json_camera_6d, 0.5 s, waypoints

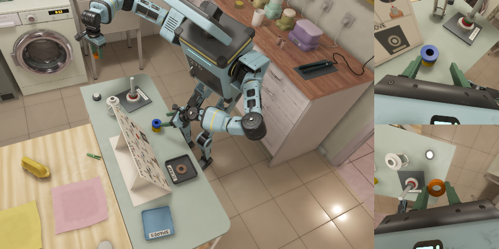R -482 -377 1482, -11 62 77, -79 -53 31, 40. L -117 -26 1497, -78 13 61, 36 -70 61, 70. Base. Camera 1241, 11 -62 -78
{"right": {"position": [-0.482, -0.377, 1.482], "rotation": [-0.600, 0.579, -0.552, -0.792, -0.526, 0.310], "gripper": 0.040}, "left": {"position": [-0.117, -0.026, 1.497], "rotation": [-0.506, -0.701, -0.503, 0.364, -0.702, 0.612], "gripper": 0.070}, "base": [0.000, 0.000, 0.000]}

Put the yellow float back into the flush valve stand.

{"right": {"position": [-0.482, -0.377, 1.482], "rotation": [-0.600, 0.580, -0.551, -0.792, -0.526, 0.310], "gripper": 0.034}, "left": {"position": [-0.113, 0.006, 1.502], "rotation": [-0.516, -0.690, -0.507, 0.342, -0.709, 0.617], "gripper": 0.070}, "base": [0.000, 0.000, 0.000]}
